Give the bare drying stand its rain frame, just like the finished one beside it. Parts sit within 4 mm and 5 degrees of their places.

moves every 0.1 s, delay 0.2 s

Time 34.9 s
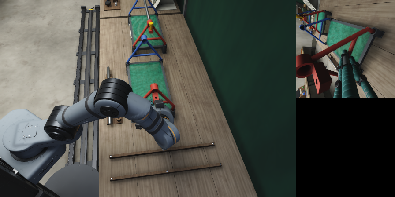C554 R510701391487554583589543486020e481617334

R499504500
hold
hold
R499500500500500500510
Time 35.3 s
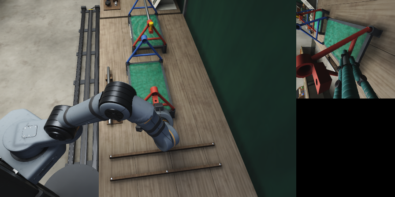C554 R510705391487554583589543486020e483619334

R499500500500500500508
hold
hold
R501498497500500500504
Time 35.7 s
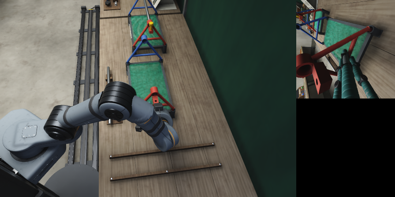C554 R510705391487554583589543486027e483619334

R501495493
R501492489500500500506
R500491485
R495494481500498500500
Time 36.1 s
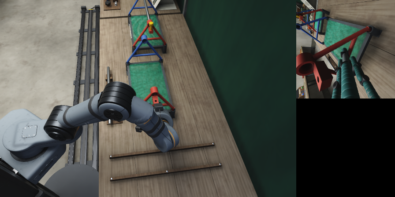C554 R510704390488554583589543486032e482619333

R485499476499495499500
R474502476499491498504
R462503479499486498500
R455502489498481498503
